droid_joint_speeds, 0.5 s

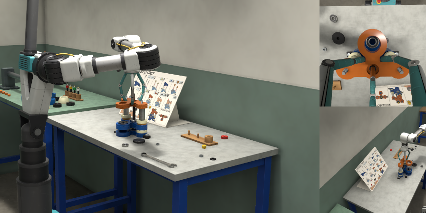R joints 107 44 -87 126 103 -94 23, 488 -110 168, 0 0 -100, 50 87 0, 58, tips 0 -30 198, 27 15 199, -40 23 199. Torso joints 281. Base. Camera -815 -2115 644, 58 79 -21, 81 -59 1

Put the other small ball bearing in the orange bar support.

[0.15, -0.03, 0.07, -0.09, 0.18, -0.10, -0.03, 0.46, 0.000, -0.033, 0.002, 0.028, 0.017, 0.002, -0.013, 0.010, 0.000, 0.001, 0.000, 0.000, 0.000]
